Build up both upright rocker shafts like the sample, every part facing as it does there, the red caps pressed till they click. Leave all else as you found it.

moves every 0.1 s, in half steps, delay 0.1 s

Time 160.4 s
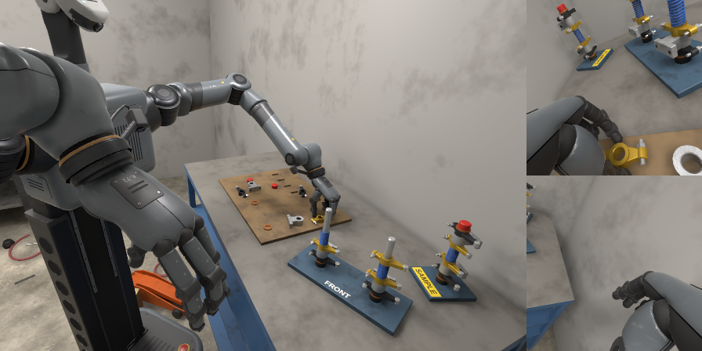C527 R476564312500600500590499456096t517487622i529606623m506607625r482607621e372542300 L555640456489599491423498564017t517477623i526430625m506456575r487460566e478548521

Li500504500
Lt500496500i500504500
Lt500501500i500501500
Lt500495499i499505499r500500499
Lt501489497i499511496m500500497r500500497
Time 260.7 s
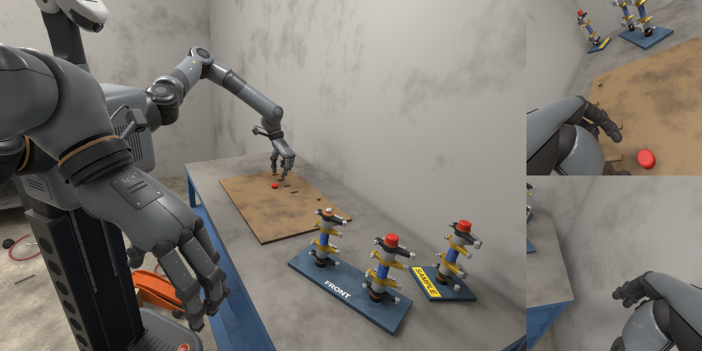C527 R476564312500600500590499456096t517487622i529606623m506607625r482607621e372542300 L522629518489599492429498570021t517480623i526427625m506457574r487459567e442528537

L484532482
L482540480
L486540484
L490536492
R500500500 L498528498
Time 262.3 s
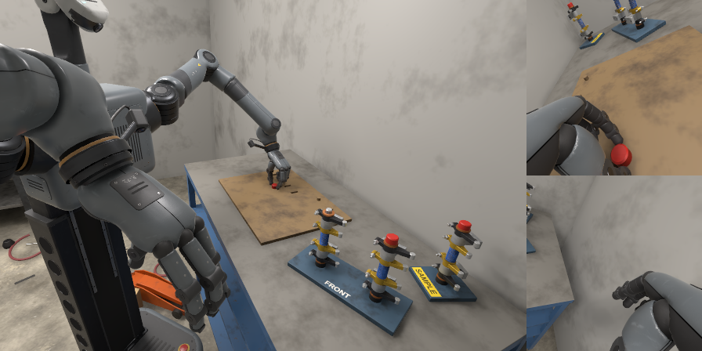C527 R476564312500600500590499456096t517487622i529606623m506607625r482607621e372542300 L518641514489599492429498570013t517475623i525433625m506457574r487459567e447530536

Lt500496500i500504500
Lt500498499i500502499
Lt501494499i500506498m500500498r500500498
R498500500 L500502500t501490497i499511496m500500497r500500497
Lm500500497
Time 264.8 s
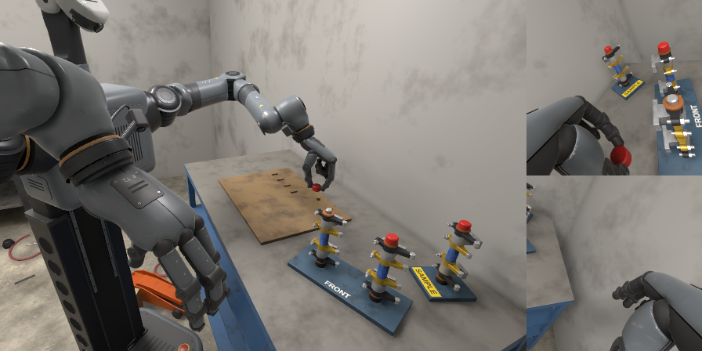C527 R476564312500600499590499456096t517487622i529606623m506607625r482607621e372542300 L543595429494599487402497519010t516472623i525437625m506455564r486458556e478547521

L517476428500488500500
L509486460500492500500
R500498504
hold
hold
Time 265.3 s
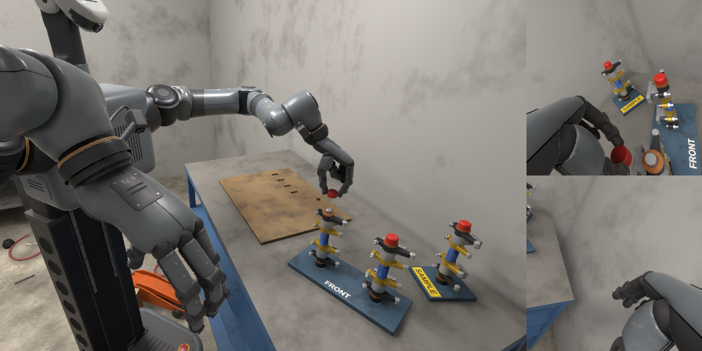C527 R476564312500600500590499456096t517487622i529606623m506607625r482607621e372542300 L548589412496599486400497508010t517472624i525437625m506455564r486458556e489554505

L500500500
hold
R498500498 L500500498
L500500498
L500500498
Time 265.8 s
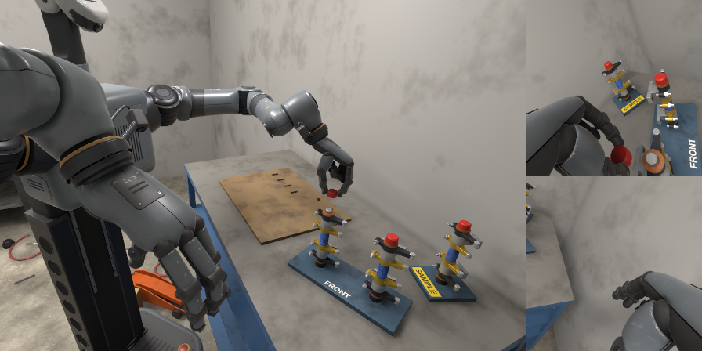C527 R476564312500600500590499456096t517487622i529606623m506607625r482607621e372542300 L548589412496599486400497508010t517472624i525437625m506455564r486458556e489554505

hold
hold
L490504484
L481506468
L477506462e514502474
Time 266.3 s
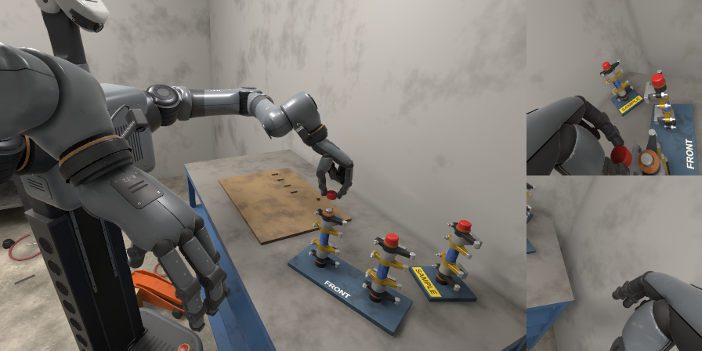C527 R476564312500600499590499456096t517487622i529606623m506607625r482607621e372542300 L547589410496599486400497508010t517472624i525437625m506455564r486458556e490555504

L481506466
L492510480
L502514494
L506514502
L508514506
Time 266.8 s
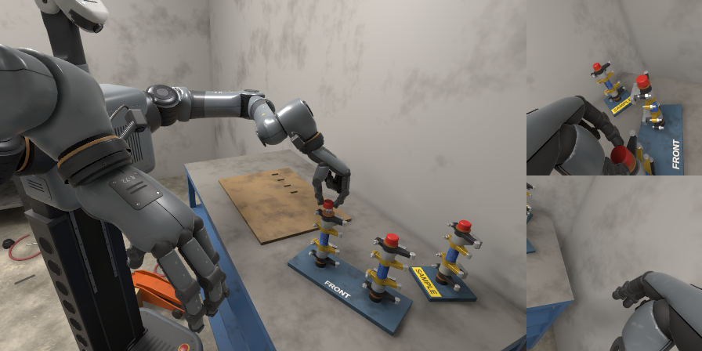C527 R476564312500600500590499456096t517487622i529606623m506607625r482607621e372542300 L544592404496599486400497508010t517472624i525437625m506455564r486458556e492556500

L508514504
R500500500 L506514502
L500512500
L498510500
R500500500
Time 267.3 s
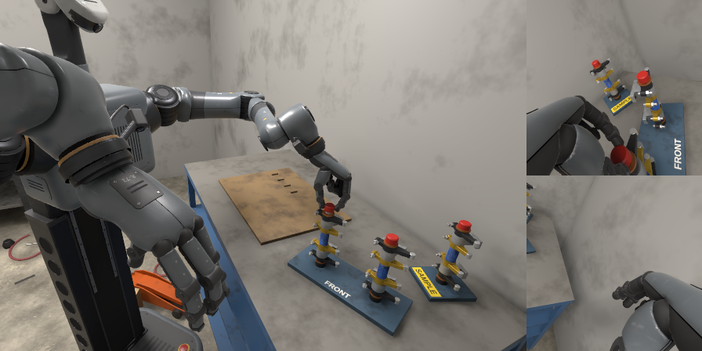C527 R476564312501600500590499456096t517487622i529606623m506607625r482607621e372542300 L545595404496599486400497508010t517472624i525437625m506455564r486458556e492558500

Lt503491497i499509497
hold
Lt503492498i499507498
Lt502496499i500504499r500500501
Lm500500501r500500502
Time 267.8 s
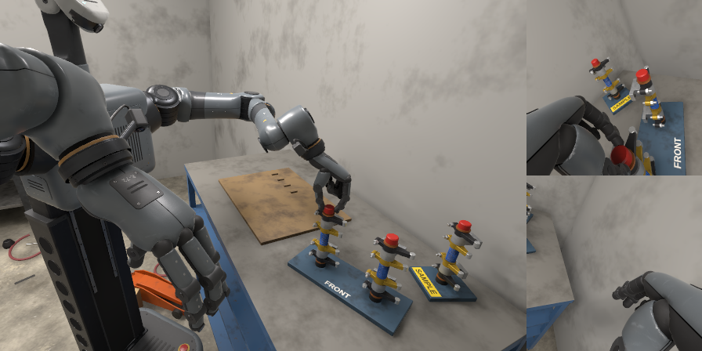C527 R476564312500600500590499456096t517487622i529606623m506607625r482607621e372542300 L545596404496599486400497508010t518472623i525437625m506455564r486458556e492558500

L498500500m500500502
Lt501495499
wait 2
Lt500498500i500502500
L500502500t501500500i500501500
Lt500501500i500499500
Lt500502500i500498500
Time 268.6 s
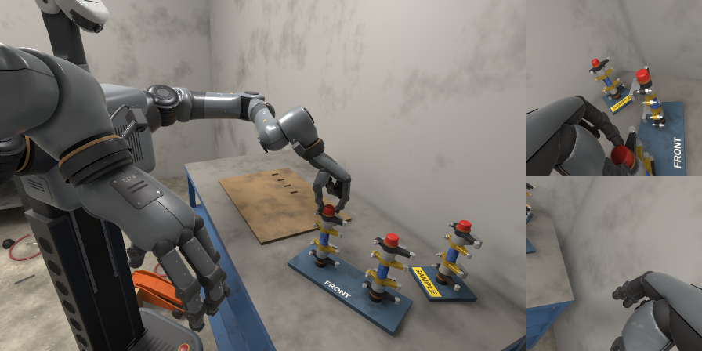C527 R476564312500600500590499456096t517487622i529606623m506607625r482607621e372542300 L545596404496599486400497508012t518473623i525436625m506455565r487458558e492558500

Lt500502500i500498500
Lt500503500i500497500
Lt500505500i501494500m500501503r500501503
L498496502t499504500m500500506r500501505
L498480502t499503500i500496500m500500506r500501505
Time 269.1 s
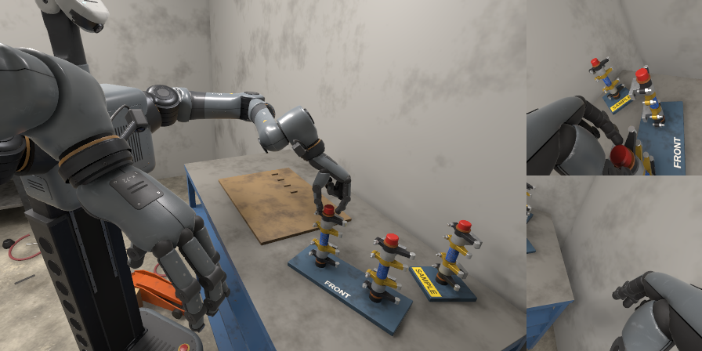C527 R476564312500600500590499456096t517487622i529606623m506607625r482607621e372542300 L545596404496599486400497508017t518477623i525431625m506456566r487458559e492558500

L496464502i500498500m500500506r500501505
L482466506r500501504
R500500500 L466478509
L466498509m500500501
L478510506
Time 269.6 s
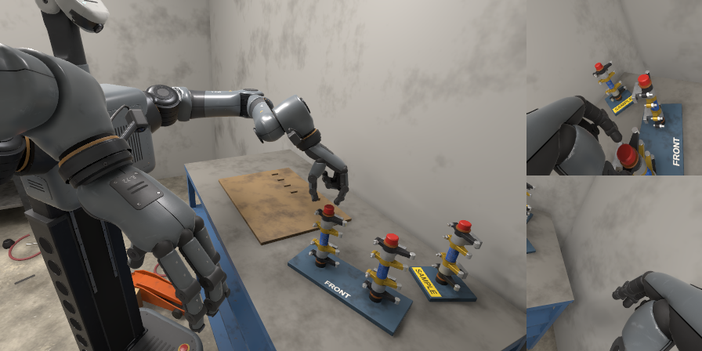C527 R476564312500600500590499456096t517487622i529606623m506607625r482607621e372543300 L541590405496599486400497508022t517480623i526427625m506456574r487460566e491556502

L490510502
L498504498
hold
hold
L498508498
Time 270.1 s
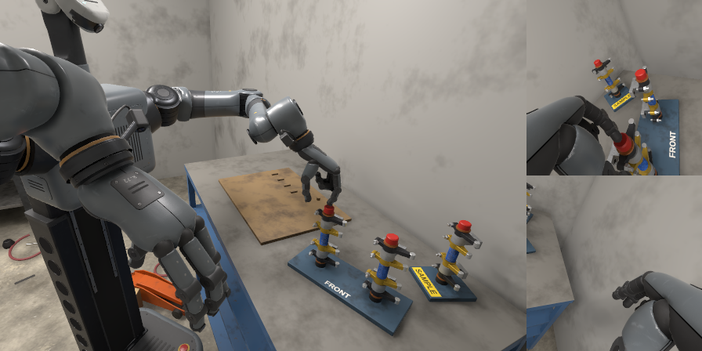C527 R476564312500600500590499456096t517487622i529606623m506607625r482607621e372543300 L539591406496599486400497508022t517480623i526427625m506456575r487460566e490556503

L498516498
L500520500
L500528500
L500536500
L498542500i500498501
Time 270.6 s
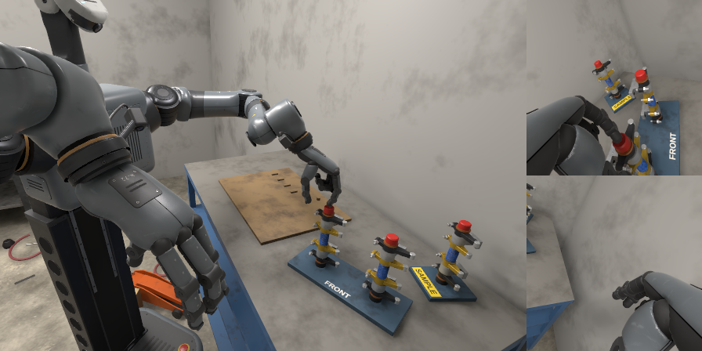C527 R475564312501600499590499456096t517487622i529606623m506607625r482607621e372542300 L539592406498599485400500508021t517480623i526428624m506456575r487460566e490557503

L498542500504502506500
Li500497501
hold
hold
L500544500i500497502
L500546500e502502496
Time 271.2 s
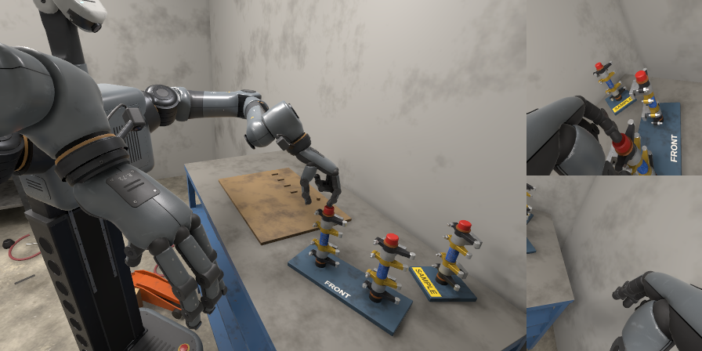C527 R475564312501600499590499456096t517487622i529606623m506607625r482607621e372543300 L539593406501599485400502508022t517480623i526428624m506456575r487460566e490558504

L498548500i501496502e502502496
Le502512494
Li501495502
hold
L500544500
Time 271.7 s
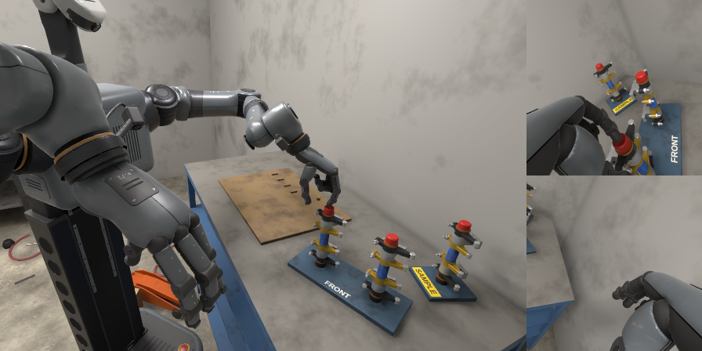C527 R475563312501600499590499456096t517487622i529606623m506607625r482607621e372542300 L539593406502599484400503508022t517480623i526428624m506456575r487460566e490557504

L500528500
L502510498
L506492498
L512480496
L524484496i500499500
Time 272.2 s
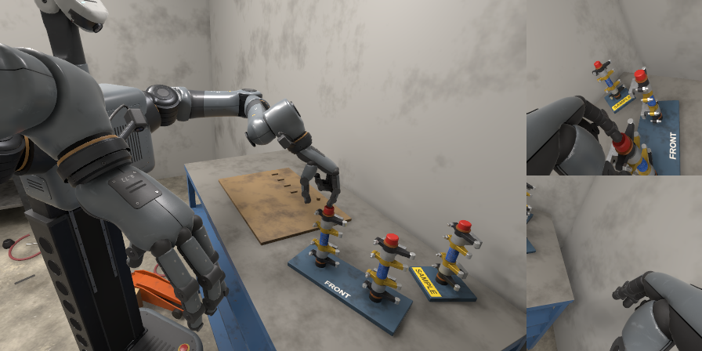C527 R476564312500600499590499456096t517487622i529606623m506607625r482607621e372542300 L539592406498599486400499509023t517480623i526425626m506456575r487460566e490556503

L532496493i500503499
L528514495
L516526498
L506532500
L502528500e500502500
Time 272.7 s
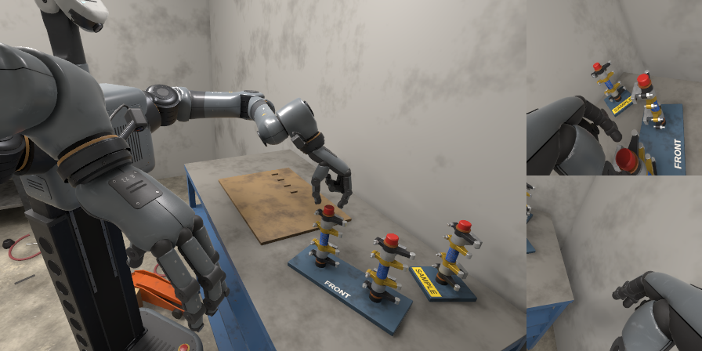C527 R476564312501600500590499456096t517487622i529606623m506607625r482607621e372542300 L545593404496599487400497509023t517480623i526426625m506456575r487460566e492557500

L498516500e498500504
hold
hold
hold
Lt500498500i500504500
L500500498t500496500i500506500
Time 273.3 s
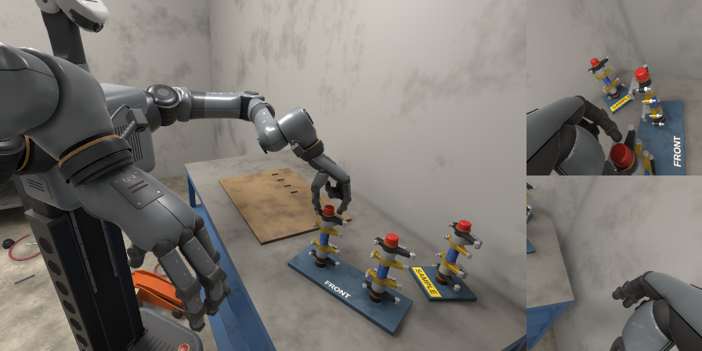C527 R476564312500600500590499456096t517487622i529606623m506607625r482607621e372542300 L545597404496599487400497509022t517480623i526427625m506456575r487460566e492558500

Lt500496500i500506500
Lt500496500i500506500
Lt500496500i500506500
Lt500496500i500506500
Lt500496500i500501499
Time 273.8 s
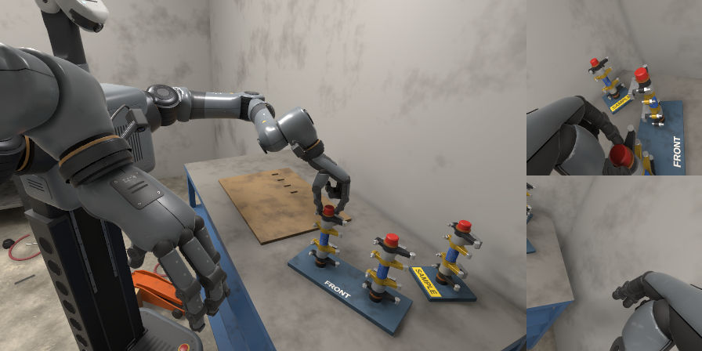C527 R476564312500600500590499456096t517487622i529606623m506607625r482607621e372542300 L545596404496599487400498509013t517474624i525435626m506456575r487460566e492558500

Lt500496500i500500499
Lt500499500i500505499
Lt500497499i499509498m500500498r500500498
Lt500498499m500500497r500500497
L500498500i499507498m500500497
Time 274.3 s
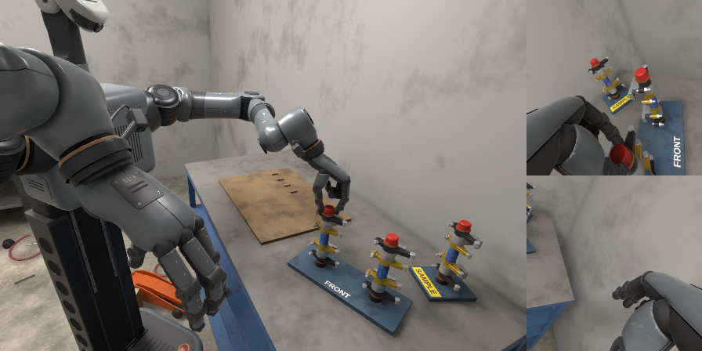C527 R476564312500600500590499456096t517487622i529606623m506607625r482607621e372542300 L545597404496599487400497509010t517472623i525436625m506456574r487460565e492558500

L498494502m500500497r500500497
L498492502m500500497r500499498
L498490500t501496499r500499498
L498486502i500507498m500500498
L498484502i499508498r500500498
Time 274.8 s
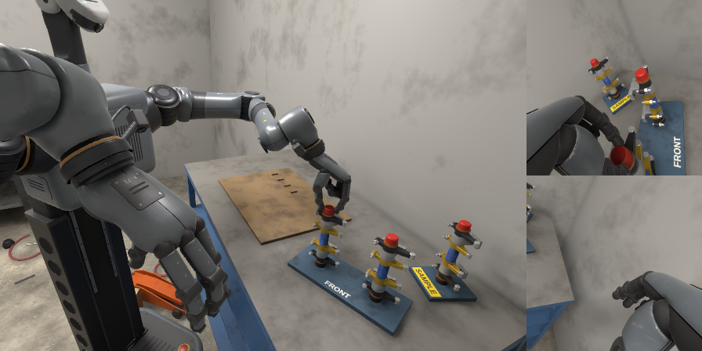C527 R476564312500600500590500456096t517487622i529606623m506607625r482607621e372542300 L545596404496599487400497509010t517473623i525436625m506456569r487459562e492558500

L498488502m500500498
hold
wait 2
L498504500t500499500
Lt500503501i500499500m500500502r500500501
Lt499511501i501489501m500500505r500501504
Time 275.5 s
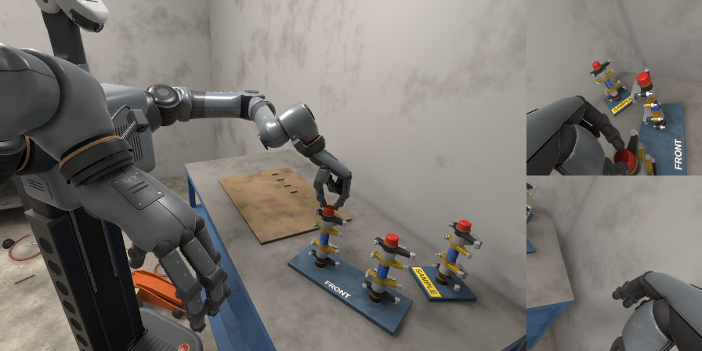C527 R476564312500600500590499456096t517487622i529606623m506607625r482607621e372542300 L545594404497599487400498509006t517470623i525440625m506456567r487459560e492557500

Lt500516501i502482500m500500506r500500506
L498504500t500513500i502483500m500500506r500500505
L500498500i501491500r500500503
L500482500
L500460502
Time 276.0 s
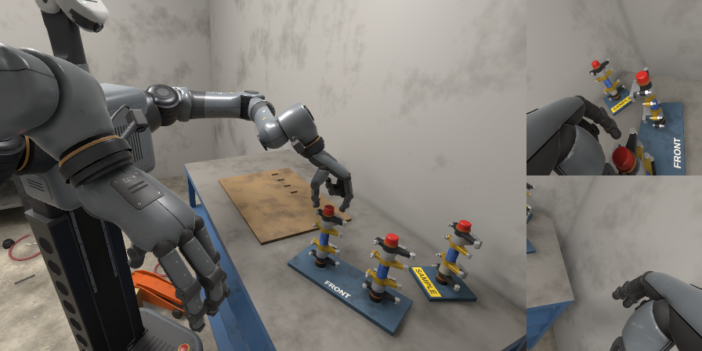C527 R476564312500600500590499456096t517487622i529606623m506607625r482607621e372542300 L545594404496599487400497509030t517485623i526421625m506456575r487459566e492557500

L492444508
L480440518
L461446537
L445452557
L437460565e455456569
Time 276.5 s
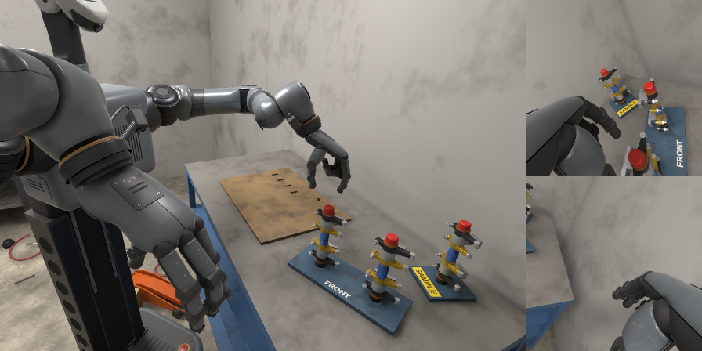C527 R476564312500600500590499456096t517487622i529606623m506607625r482607621e372542300 L541581408497599487400498509031t517486623i526421625m506456575r487460566e490552504

L439466561
L453474547
L469484529
L484494512
hold
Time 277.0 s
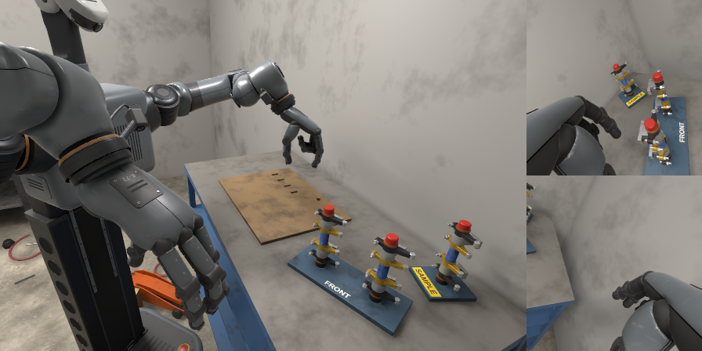C527 R476564312501600500590499456096t517487622i529606623m506607625r482607621e372542300 L527573422497599487400498509031t517486623i526421625m506456575r487460567e479542519

L500500500
hold
hold
L500500500
hold
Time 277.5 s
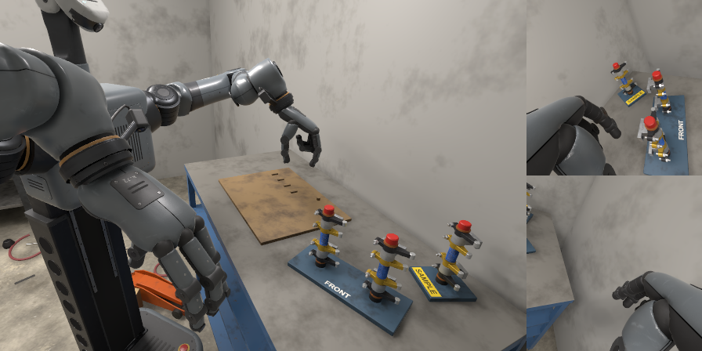C527 R476564312500600500590499456096t517487622i529606623m506607625r482607621e372542300 L526573423496599487400498509031t517486623i526421625m506456575r487460567e479542519

hold
hold
hold
hold
hold
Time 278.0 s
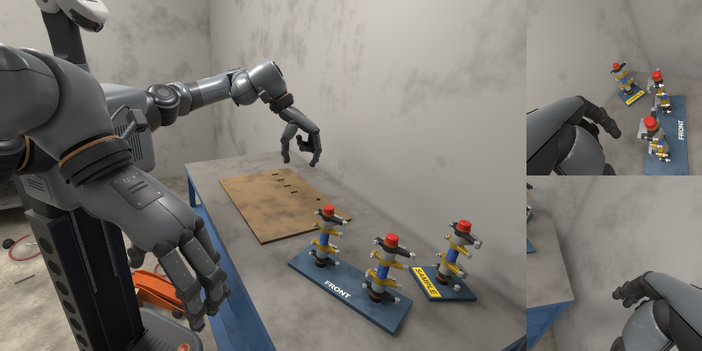C527 R476564312500600500590499456096t517487622i529606623m506607625r482607621e372542300 L527573423496599487400497509031t517486623i526421625m506456575r487460567e479542519

done
